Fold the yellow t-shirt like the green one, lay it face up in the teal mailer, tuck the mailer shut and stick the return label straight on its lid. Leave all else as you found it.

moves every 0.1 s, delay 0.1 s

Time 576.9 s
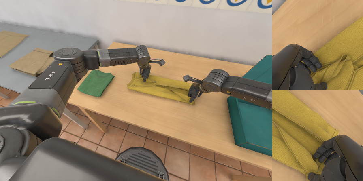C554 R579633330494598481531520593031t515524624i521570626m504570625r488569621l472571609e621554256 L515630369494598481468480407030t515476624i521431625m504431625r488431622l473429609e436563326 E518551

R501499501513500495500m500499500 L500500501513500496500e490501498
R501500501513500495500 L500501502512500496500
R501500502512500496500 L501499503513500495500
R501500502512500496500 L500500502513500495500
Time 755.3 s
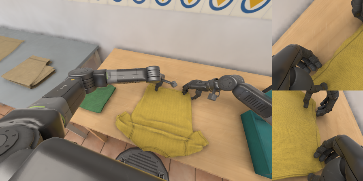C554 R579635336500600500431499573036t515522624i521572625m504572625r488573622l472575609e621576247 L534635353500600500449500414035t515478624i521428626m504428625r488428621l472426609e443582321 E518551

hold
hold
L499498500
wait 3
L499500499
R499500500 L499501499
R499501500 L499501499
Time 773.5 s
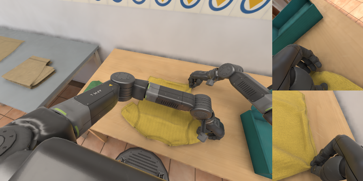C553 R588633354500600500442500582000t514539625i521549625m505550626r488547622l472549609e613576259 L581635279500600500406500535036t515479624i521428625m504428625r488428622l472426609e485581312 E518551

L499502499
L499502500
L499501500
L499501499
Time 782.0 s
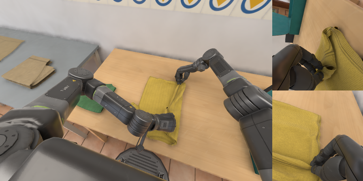C554 R569632360493598479422508562000t514539625i521548625m505551626r488547622l472549609e588572281 L535631294518582555404502529000t517454622i523442626m504445625r487450622l473449609e440582321 E518551

R491498501506500499500
R493499500505500499500
R495499500
hold
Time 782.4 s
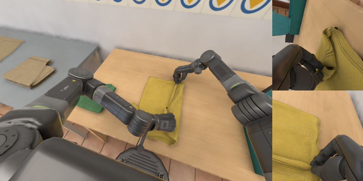C554 R565632361495599486422505562000t514539625i521549625m505551626r488547622l472549609e592574279 L535631294518582555404502529000t517454622i523442626m504445625r487450622l473449609e440582321 E518551

hold
hold
hold
R499499499501500500500t505533484i498483491 L499499500498500501500t502479489
Rt504522490i499492496m499497497r499506501l499506501e503497499 L499499500495500502500t500489494i497511495m501501498r500495500l498494501
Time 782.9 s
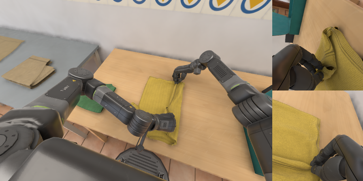C554 R565632361495599487422505562000t514539625i521549625m505551626r488547622l472549609e592574279 L535631294518582554404502529000t517454622i523442626m504445625r487450622l473449609e439582321 E518551

R499499498502500499500t502499498i500509500m499511500r499515501l498515501 L499498501493500502500t499509501i498496499m500490500r500486501l498484501
R498498499502499499500t501483500i500518501m499515500r500523500l500521500 L499498502491500503500t498523503i498486500m500483501r500482500l500482500
R497500498502499499500t502479501i499520500m500519500r500517499l501515500 L499498502490500503500t499526503i499484500m500483501r500482500l501484499
R497500499502499499500i499515499m500512499r501510499l501508500 L499499501489500504500t499517501i500489500m500491500r500489499l501490499
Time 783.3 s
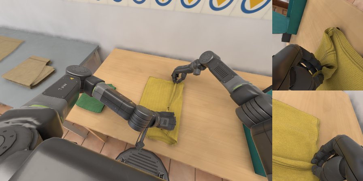C554 R564631361496599489421504561016t515532624i521562626m504563626r487566622l471567610e594574278 L534631295515588545404501529021t515469624i521434626m504432625r487434622l472432610e438578322 E518551

R498500499503499499500t500494500i500506499r501504499l501506499 L499499501488500504500t500506500m500497500
R498499499 L499499502488500504500
R498499499502499500500r500501500 L499499503489499503500
R497499499503499500500 L499499502489500503500
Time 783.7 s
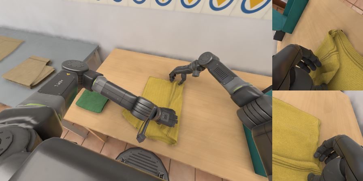C554 R564632361498600492421503561036t515522624i521572625m504572625r488572621l473574609e595574277 L534631295509595529404500529038t515480624i521427625m504427625r487426621l472425609e437573324 E518551

R498499499503500499500 L499499502489500503500
R498499499502500499500 L499498501490500503500
R498500499502499499500 L499499501492500503500
L499499501494500503500
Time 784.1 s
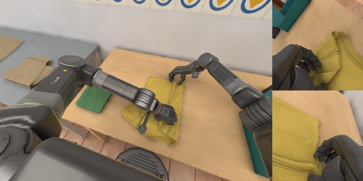C554 R563632361499600496420502560036t515521624i521572625m504572625r488573622l473575609e596575275 L533631295505599515404501529038t515479624i521427625m504427625r487426621l472425609e437569325 E518551

L500499500496500501500
hold
L499500499500500500500
hold
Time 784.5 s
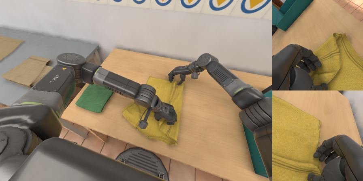C554 R563632361499600496420501560036t515521624i521572625m504572625r488573622l473575609e596575275 L533631296503599510404500529038t515479624i521427625m504427625r487426621l472425609e437568325 E518551

hold
R498499499502501500500 L496499501499500501500
R495499499503501500500 L492500503497500501500e493492501
R493499499503501499500 L488500505495499501500
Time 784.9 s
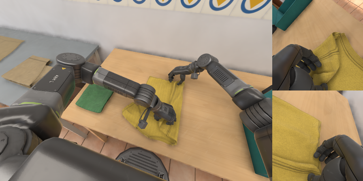C554 R562632361499600499420500560036t515521624i521572625m504572625r488573622l473575609e597576274 L532632296502600508404500529038t515479624i521427625m504427625r487426621l472425609e436567325 E518551

R492498500504501498500 L486500506494499502500
R491499500505502498500 L484500506494500502500
R490499500505502499500 L483500506495500502500
R488499501504502500500 L482500506496500501500
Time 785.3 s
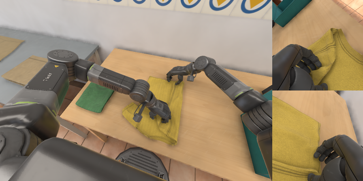C554 R559632362501600505422498562036t515521624i521572625m504572625r488573622l473575609e599577273 L525632298500600500404500528038t515479624i521427625m504427625r487426621l472425609e430564325 E518551

R487499502503502500500 L481500506497500501500
R486500502502502499500 L480500506497500501500
R486499502502502499500 L480500506498500501500
R487499502502502500500 L481499505499499501500
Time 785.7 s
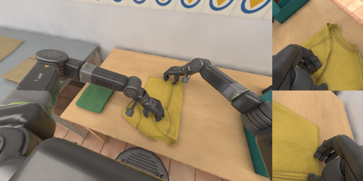C554 R553633363503600508424497564036t515521624i521572625m504572625r488573622l473575609e598577273 L517632301499600496404500528038t515479624i521427625m504427625r487426621l472425609e422562323 E518551

R488498502501502500500 L482499505
R489499502501502500500 L484499504500498501500
R490499502501502500500 L485499504
R492500501501502500500 L487499503500499500500
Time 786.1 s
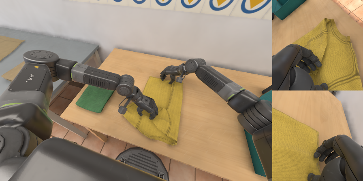C554 R549633365503600509426496567036t515521624i521572625m504572625r488573622l473575609e596577275 L510632304498600496403499526038t515479624i521427625m504427625r487426621l472425609e415561320 E518551

R493499501 L490499503500499500500
L494499501
hold
hold
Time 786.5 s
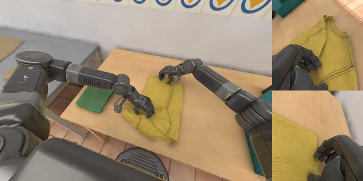C554 R547633365503599510426496567036t515521624i521572625m504572625r488573622l473575609e595578275 L507632305498600495403499525038t515479624i521427625m504427625r487426621l472425609e412561319 E518551

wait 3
L502500499
R501499500 Le503497502
hold
hold
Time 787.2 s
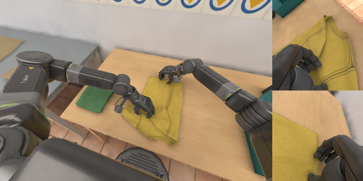C554 R547633366503599510426496567036t515521624i521572625m504572625r488573622l473575609e595577275 L508633305498600495403499525038t515479624i521427625m504427625r487426621l472425609e412560319 E518551

hold
R499495498 L498495499500499500500t500499500i500501500m500501500r500501500l500501500
R499491498 L496492500t500496500i500502500r500506500l500505500
R499489498 L495489501501498500500t500499500i500501500m500501500r500501500l500501500
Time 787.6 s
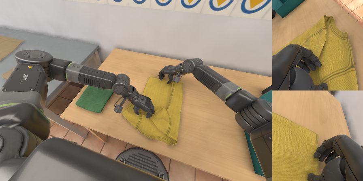C554 R547631365503599510426495567036t515521624i521572625m504572625r488573622l473575609e595577275 L507631305498600495403499524036t515478624i521428625m504427625r487428621l472426609e411560319 E518551

R500489498 L495489501501498500500
R499488497 L495489502500498500500
R499488496499500500500 L494489503500498500500
R498489495 L494489503501497499500
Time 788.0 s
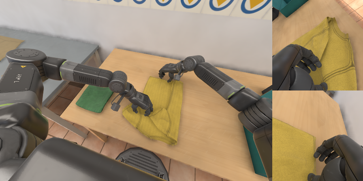C554 R546627365503600509426496567036t515521624i521572625m504572625r488573622l473575609e597575275 L504627306498600496402499522035t515478624i521428625m504428625r487428621l472426609e408557317 E518551

R498489494e505492500 L493489503501497499500
R498489492 L492489505500497500500
R499489489499499500500 L491490507500496500500
R500490484498498500500 L491491511501496500500
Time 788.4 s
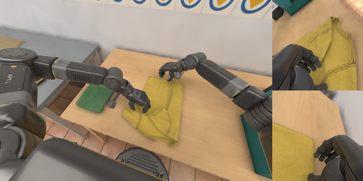C554 R545623362503600509426496567036t515521624i521572625m504572625r488573622l473575609e599573275 L502623308499600496402500518035t515478624i521428625m504428625r487427621l472426609e404556315 E518551

R500489480498498501500 L490491515501496500500
R501489474498498501500 L490491520501495500500
R502490469498498501500 L490491524501495500500
R502490464498497501500 L492491528501495500500
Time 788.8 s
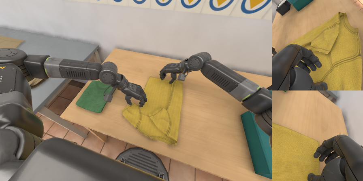C554 R546619352502600506424498565036t515521624i521572625m504572625r488573622l473575609e606571269 L497620317500600498401500510035t515478624i521428625m504428625r487427621l472426609e399554311 E518551

R501491461497497501500 L493492531501495500500
R500492460497497501500e520495481 L495493531501495500500e500495501
R499493459 L496494531501495500500
R497494461498497500500 L500495531501495500500
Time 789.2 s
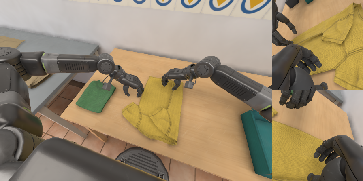C554 R545616335501600503422499562036t515521624i521572625m504572625r488573622l473575609e615570261 L494617331500600499400500503035t515478624i521428625m504428625r487427621l472426609e398552311 E518551

R494496464497497500500 L504496529501495500500
R489498468498496501500 L508498528501495500500
R484499471499495501500 L511499527501496500500
R478500474499495500500 L514501527501497500500
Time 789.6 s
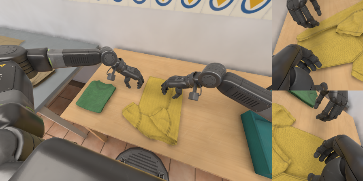C554 R541615322500600501418499558036t515521624i521572625m504572625r488573622l473575609e619570256 L497616343500600499400500496035t515478624i521428625m504428625r487427621l472426609e403553315 E518551

R472500475499495500500 L515501528501497500500e523499514
R467501477500494500500 L516502529501497500500
R464501479500494500500 L517502529501497500500
R463502482500494500500 L518503527500498500500
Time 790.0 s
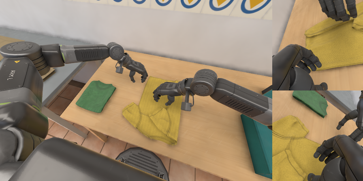C554 R528616312500600501414500551036t515521624i521572625m504572625r488573622l473575609e615572260 L504618355500600500400500492035t515478624i521428625m504428625r487427621l472426609e413553320 E518551

R463502485500495500500e482503519 L517503525500498500500
R465502488500495500500 L516503522501497500500
R467502490500495500500 L515503519501497500500
R471502493500495500500 L513503515
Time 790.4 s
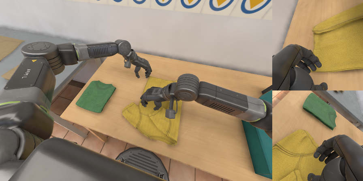C554 R513617307501600500410500544036t515521624i521572625m504572625r488573622l473575609e607574268 L511619365500600500401500488035t515478624i521428625m504428625r487427621l472426609e422556324 E518551

R473503496500496501500 L512503511500498500500
R477503499 L511503508
R477504499500498500500 L512504506501498500500
R479505500500498500500 L511504505
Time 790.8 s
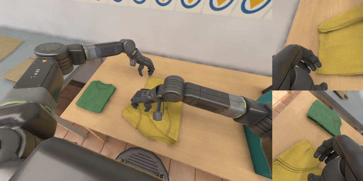C554 R502619307500600500409500540036t515522624i521572625m504572625r488573622l473575609e599577273 L516621369500600499401500486035t515478624i521428625m504428625r487427621l472426609e429558325 E518551

R480505500501498500500 L511504504
R481506501 L511505504
R482506501500498500500 L511505502500499500500
R484507502 L510505501
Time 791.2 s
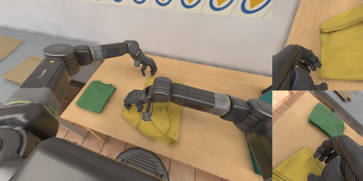C554 R494622308501600500408501538036t515522624i521572625m504572625r488573622l473575609e591579277 L520624371500600499401500485035t515478624i521428625m504428625r487427621l472426609e434560326 E518551

R484506502500498501500 L510504500e511499502
R485506502 L509504499e510499502
R487506502 L508503499501499500500e508501501
R489505502501499500500 L507504498
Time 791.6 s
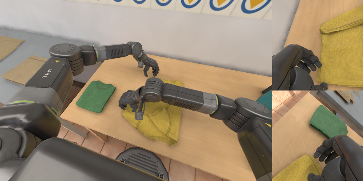C554 R488625309500600500407500536036t515522624i521572625m504572625r488573622l473575609e585581279 L524626371500600500401500484035t515478624i521428625m504428625r487427621l472426609e438560327 E518551

R490504503 L506503497
L504501497
R499500500
hold
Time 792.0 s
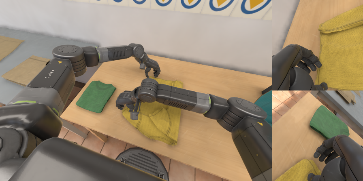C554 R485626310500600501407500536036t515522624i521572625m504572625r488573622l473575609e583581280 L525628371500600500401500484035t515478624i521428625m504428625r487427621l472426609e439561327 E518551

hold
R499502499 L500502500
R498506499 L499505500
R497509499 L499507500
R497510500499499500500 L499508501
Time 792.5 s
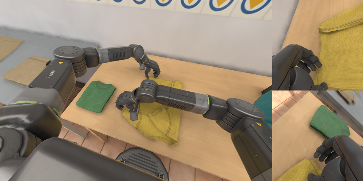C554 R484629310500600501407500536036t515522624i521572625m504572625r488573622l473575609e582583280 L525630371500600500401500484035t515478624i521428625m504428625r487427621l472426609e439562327 E518551

R497511500 L499509501
R497511499 L498509500
R497510499 L499508500
R497507499 L499506500
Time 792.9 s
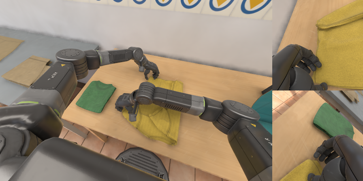C554 R483634310500600500406500535036t515522624i521572625m504572625r488573622l473575609e580585279 L524634372500600500401500484035t515478624i521428625m504428625r487427621l472426609e440565326 E518551

hold
R500501499
hold
R501499499
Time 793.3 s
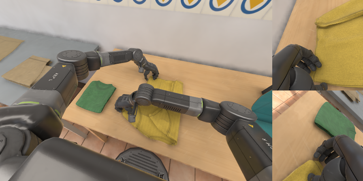C554 R482635311500600500406500535036t515522624i521572625m504572625r488573622l473575609e579586279 L524635372500600500401500484035t515478624i521428625m504428625r487427621l472426609e440565326 E518551

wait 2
R500500499 L500500499
R500501499 L500501499
R500502499 L501502499
R501502499 L501501499
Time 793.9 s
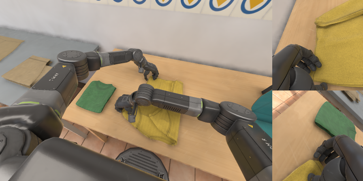C554 R482636311500600500406500535036t515521624i521572625m504572625r488573622l473575609e579586279 L524635372500600500401500484035t515478624i521428625m504428625r487427621l472426609e440566326 E518551

R501502499 L501501498
R501502499 L500501498
L500502499
L500502499500500501500
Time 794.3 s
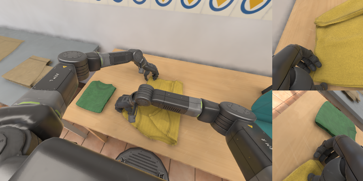C553 R482636311500600500406500535036t515522624i521572625m504572625r488573622l473575609e579586279 L524636372501600500401501484035t515478624i521428625m504428625r487427621l472426609e440566326 E518551

hold
R501502499
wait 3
Rt500505500i500496500m500496500r500495500l500494500 L500502499t500496500i500504500m500504500r500505500l500505500
R503501498 L501502499
R504501498i500496500m500496500r500495500l500495500 L502502499t500496500i500504500m500504500r500505500l501505500
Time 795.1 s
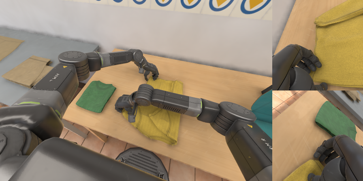C553 R482636311500600500406500535033t515522624i521570625m504570625r488570622l472571609e579586279 L524636373500600500401500484031t515476624i521430625m504430625r487430621l472429609e441566326 E518551

R504502498t500505500i500496500m500496500r500495500l500495500 L502502499t500497500i500504500m500504500r500505500l501505500
R503502498t500504500m500496500r500495500l500495500 L502502499t500497500i500504500m500504500r500505500l500505500
R503502498t500504500i500496500m500496500r500495500l500495500 L502502499t500497500i500504500m500504500r500505500l500505500
R504502498t500504500i500496500m500496500r500495500l500495500 L502502499t500496500i500504500m500504500r500505500l500505500
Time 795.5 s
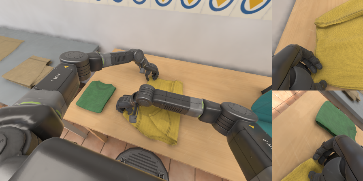C553 R483636310500600500406500535023t515527624i521565625m504565625r488563622l472565609e580586279 L526636373500600500401500484022t515472624i521435625m504435625r487437621l472435609e442566326 E518551

R504502498t500504500i500496500m500496500r500495500l500496500 L502502499t500496500i500504500m500504500r500505500l500505500
R504501498t500504500i500496500m500495500r500495500l500495500 L502502499t500496500i500504500m500504500r500505500l500505500
R504502498t500504500i500496500m500495500r500495500l500496500 L502502499t500496500i500504500m500504500r500505500l500505500
R504502498t500504500i500496500m500495500r500495500l500495500 L502502499t500496500i500504500m500504500r500505500l500506500
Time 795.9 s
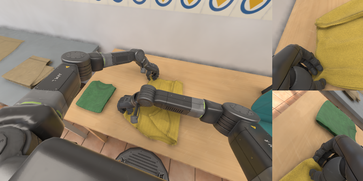C553 R485636310500600500406500535012t515533624i521560625m504559625r488557622l472559609e582586278 L527636373500600500401500484013t515468624i521440625m504441625r487443622l472441609e443567326 E518551

R503501498t500504500i500496500m500495500r500495500l500495500 L502502499t500496500i500504500m500504500r500505500l500506500
R503502498t500503500i500496500m500495500r500495500l500495500 L502502499t500495500i500504500m500504500r500505500l500506500
R504502498t500504500i500495500m500495500r500494500l501495500 L502502499t500495500i500504501m500504501r500505500l500505500
Rt500504500i500495500m500495500l501495500 L501502499t500495500i500504501m500504501r500505500
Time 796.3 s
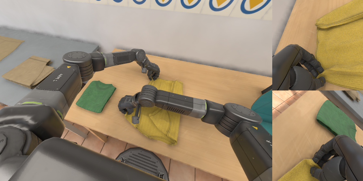C553 R486636310500600500406500535003t515537624i521556626m504554626r487551622l472553609e583586278 L528636373500600500401500484004t515464625i521445625m504446625r487449622l472449610e445567326 E518551

R502502498t500504500i500494499m500494499 Lt500494500i500505500m500504500
R502502498t500505500i500493499m500494499 Lt500492500i500506499m500506500
Rt500501500i500493499 Lt500493499i500504499m500501500
Rt500508498i499494498m501495498 L499502499t501482494i499510497m500505498
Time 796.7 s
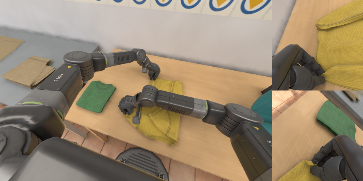C553 R486636309500600500406500535000t515538625i522554627m503551627r487547622l473549609e583586278 L528636373500600500401500484000t515463626i521447626m504449626r487453622l472451609e445567327 E518551

Rt501521493i498488496m501492496 Lt503470487i498517493m501508495
R502502499t503532486i497483492m501489494 Lt504462482i497521491m501511495
Rt504535483i498480491m501488493 Lt504463482
Li497520491
